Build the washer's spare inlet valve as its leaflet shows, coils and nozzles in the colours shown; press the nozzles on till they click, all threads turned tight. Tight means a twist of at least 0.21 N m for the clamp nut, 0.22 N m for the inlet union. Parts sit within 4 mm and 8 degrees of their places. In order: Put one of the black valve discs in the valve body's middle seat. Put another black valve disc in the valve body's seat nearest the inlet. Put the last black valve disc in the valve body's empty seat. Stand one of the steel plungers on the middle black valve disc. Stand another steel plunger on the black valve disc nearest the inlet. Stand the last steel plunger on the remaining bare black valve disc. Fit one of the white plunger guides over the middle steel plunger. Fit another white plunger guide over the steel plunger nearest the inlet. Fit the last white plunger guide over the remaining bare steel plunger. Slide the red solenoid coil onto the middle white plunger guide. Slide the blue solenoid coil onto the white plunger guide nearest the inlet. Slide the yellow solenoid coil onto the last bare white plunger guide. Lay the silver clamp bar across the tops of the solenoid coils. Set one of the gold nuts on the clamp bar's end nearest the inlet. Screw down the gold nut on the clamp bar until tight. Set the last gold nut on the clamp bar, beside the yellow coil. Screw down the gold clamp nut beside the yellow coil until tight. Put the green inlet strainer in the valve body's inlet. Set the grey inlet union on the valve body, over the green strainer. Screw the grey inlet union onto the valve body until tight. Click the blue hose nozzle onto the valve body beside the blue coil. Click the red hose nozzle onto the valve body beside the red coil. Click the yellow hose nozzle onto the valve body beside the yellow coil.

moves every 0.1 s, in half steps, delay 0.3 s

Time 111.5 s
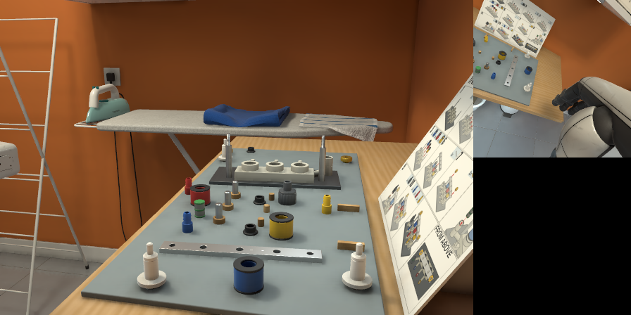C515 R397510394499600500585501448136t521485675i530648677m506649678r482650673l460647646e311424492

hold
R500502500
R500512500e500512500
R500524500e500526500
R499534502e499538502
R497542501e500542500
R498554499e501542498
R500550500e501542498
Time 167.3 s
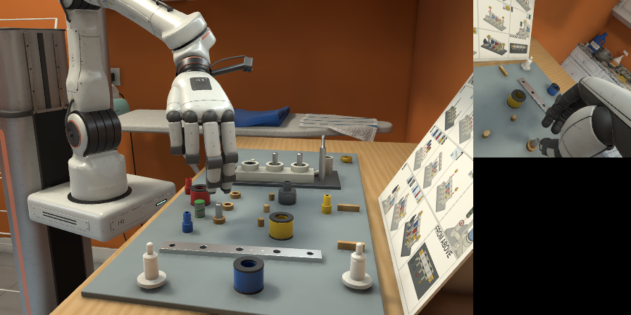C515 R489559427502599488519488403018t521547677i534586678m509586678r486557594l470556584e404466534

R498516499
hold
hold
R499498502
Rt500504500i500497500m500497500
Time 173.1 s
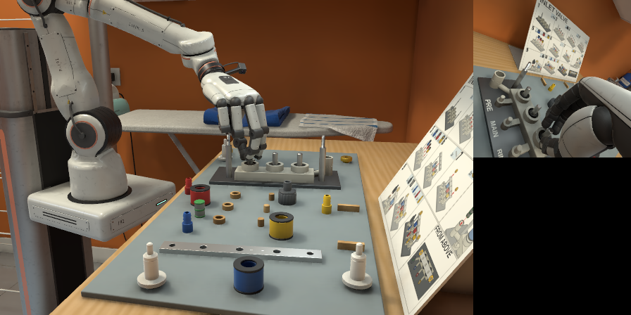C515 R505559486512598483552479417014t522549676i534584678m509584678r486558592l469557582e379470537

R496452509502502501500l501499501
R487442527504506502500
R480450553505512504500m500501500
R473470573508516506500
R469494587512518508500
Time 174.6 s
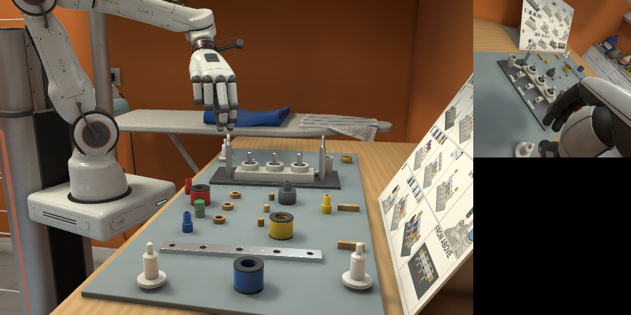C515 R490550528502600495526494404026t521543676i534590678m509590678r486557594l470555584e380470523

hold
hold
R511524501
R519550502
R515560500
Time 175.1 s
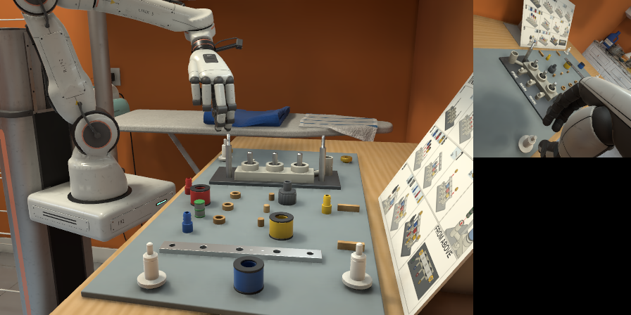C515 R489550530501600496526496404026t521543676i534590678m509590678r486557594l470555584e380470523

R504556500502500501500
R499546497
R499532497
R498516499
hold
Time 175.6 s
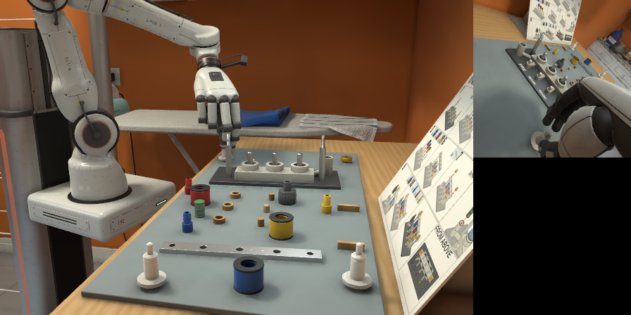C515 R492563530500600497526497404026t521543676i534590678m509590678r486557594l470555584e386468526

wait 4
R499500497
hold
hold
hold
Rt500504500i500495500m500495500
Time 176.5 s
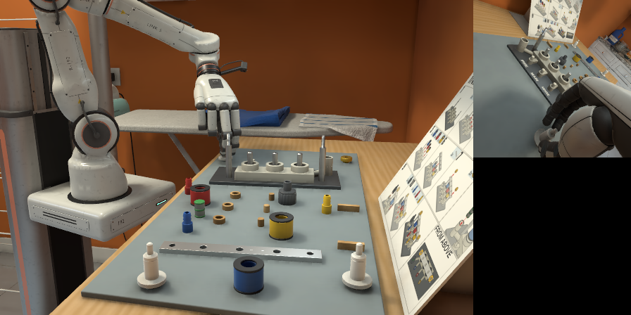C515 R492566530501600497526497404026t521543676i534590678m509590678r486557594l470555584e387468527

hold
Rt500504500i500495500m500495500
Rt500504500i500495500m500495500
Ri500495500m500495500
Rt500503500i500495500m500495500
Rt500499500i500494500m500495500
Rt500502499i500499499m500499499
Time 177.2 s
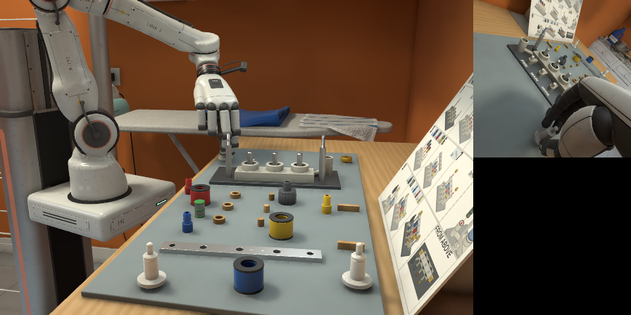C515 R492566530501600497526497404015t522548676i534584678m509584678r486557594l470555584e387468527

Rt500507498i499498499m500499499r500500497l500500498
Rt501512497m500499499r500500496l501500496
R503490495t501511497i499497498m500497498r500500496l501501496
R506474487i499494498m500495498r500500496l501501496
R516462470r500500496l501501496
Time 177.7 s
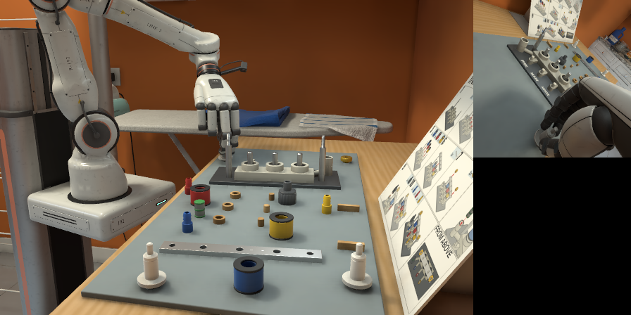C515 R492566530501600497526497404011t521548676i534580678m509581678r486557594l470555584e387468527

R531458446r500500496
R545460426r500501496l500501497
R552462416498500499500r500501496l500501497
R552464412
R553464410497498497500r499501496l500501497
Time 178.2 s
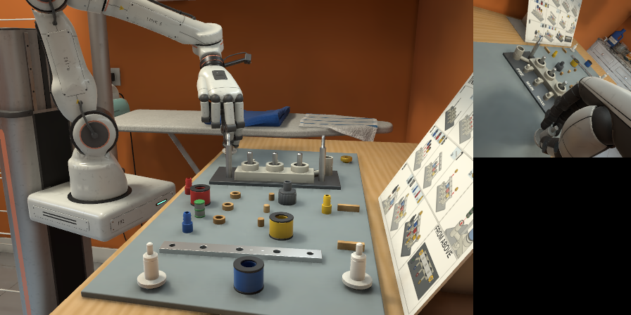C515 R495560523500600497526497404009t522550676i534580678m509580678r486557587l470557578e386468528

R551464413
R549466417
R547470422r500502498l500501499
R540478432496500498500
R531488448
